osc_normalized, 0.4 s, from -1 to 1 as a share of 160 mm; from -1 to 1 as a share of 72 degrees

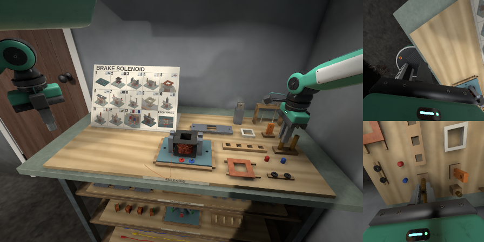R 427 -592 82, 0 0 -100, 99 -16 0, 15. L 377 193 177, 1 0 -100, 64 -77 1, 0. Base. Camera -66 -195 448, 86 -2 -50, -3 -100 0

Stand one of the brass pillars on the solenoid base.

[0.001, 0.013, 0.113, 0.000, 0.000, 0.000, 0.99, 0.000, 0.000, 0.000, 0.000, 0.000, 0.000, 1.00, 0.000, 0.000, 0.000]
